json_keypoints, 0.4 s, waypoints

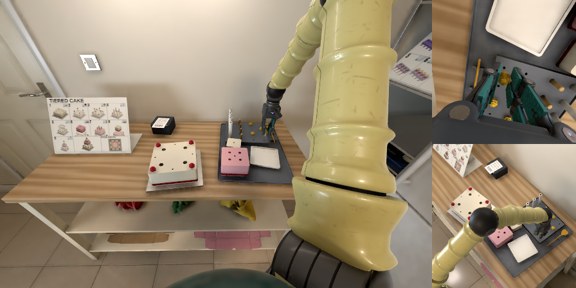R 564 -747 105, 0 0 -100, 66 75 0, 20. Base. Head -37 38. Camera 119 -53 615, 62 -48 -62, -61 -80 0
{"arm": {"points": [563.8, -747.9, 225.3, 550.9, -762.5, 105.2, 577.3, -732.2, 105.3]}, "base": [0.0, 0.0, 0.000], "head": [-0.651, 0.668]}

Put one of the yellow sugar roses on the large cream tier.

{"arm": {"points": [625.0, -611.0, 277.7, 615.2, -621.8, 157.6, 635.2, -598.8, 157.8]}, "head": [-0.649, 0.668]}
